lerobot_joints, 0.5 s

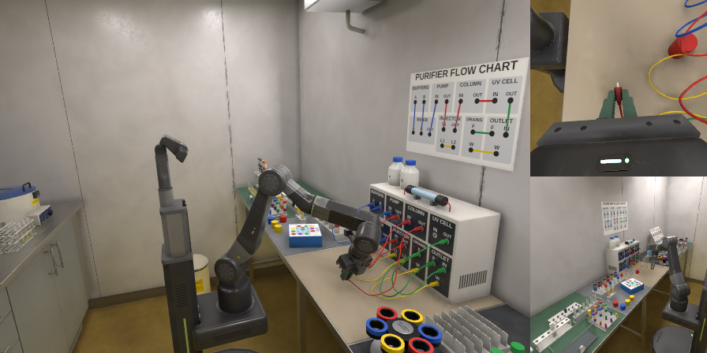R joints 40 35 69 21 97 -135, 430 -279 52, -3 50 -87, 100 7 0, 13. Torso joints 306. Base. Camera -123 -1185 683, 27 93 -23, 96 -29 -4
{"j1.pos": 39.5, "j2.pos": 35.0, "j3.pos": 69.0, "j4.pos": 21.4, "j5.pos": 96.8, "j6.pos": -134.9, "grip.pos": 12, "t1.pos": 306.4, "forward.pos": 0.0, "left.pos": 0.0, "turn_left.pos": 0.0}

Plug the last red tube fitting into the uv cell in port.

{"j1.pos": 40.6, "j2.pos": 31.0, "j3.pos": 57.7, "j4.pos": 24.7, "j5.pos": 108.8, "j6.pos": -123.6, "grip.pos": 0, "t1.pos": 306.3, "forward.pos": 0.1, "left.pos": 0.1, "turn_left.pos": 0.0}
